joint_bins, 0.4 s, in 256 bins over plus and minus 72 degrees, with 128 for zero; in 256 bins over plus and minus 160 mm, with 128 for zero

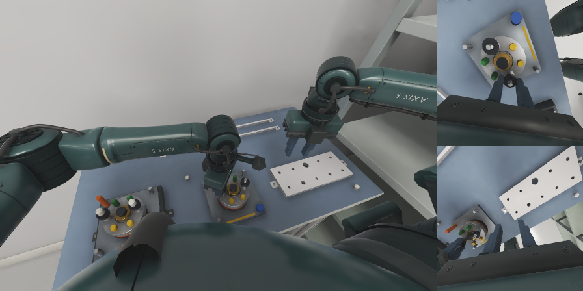R joints 90 83 -91 130 -90 90 -112, 327 -325 170, 0 0 -100, -36 -93 0, 35. L joints 78 -3 -94 94 -102 87 148, 330 -108 88, 0 0 -100, -76 65 0, 26. Torso joints 464. Base. Camera 104 -25 531, 64 -21 -74, -32 -95 0

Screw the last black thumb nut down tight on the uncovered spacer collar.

128 128 128 128 128 128 128 80 132 128 124 128 131 124 50 0 128 128 128 128
